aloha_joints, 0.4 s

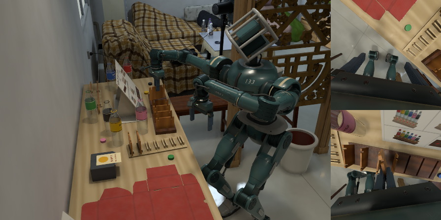R joints 94 97 -74 115 -81 104 25, 320 -456 188, 7 5 -100, -10 -99 -5, 5. L joints 105 20 -86 97 105 -97 79, 413 25 206, 0 0 -100, 0 -100 0, 110. Torso joints 299. Base. Camera 1281 943 971, -51 -71 -48, -80 60 -4
[1.830, 0.341, -1.500, 1.698, 1.835, -1.693, 1.384, 1.00, 1.644, 1.693, -1.293, 2.002, -1.405, 1.813, 0.444, 0.05, 0.299, 0.000, 0.000, 0.000]

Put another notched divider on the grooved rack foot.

[1.830, 0.341, -1.500, 1.697, 1.835, -1.693, 1.384, 1.00, 1.669, 1.899, -1.405, 1.958, -1.494, 1.811, 0.507, 0.00, 0.299, 0.000, 0.000, 0.000]
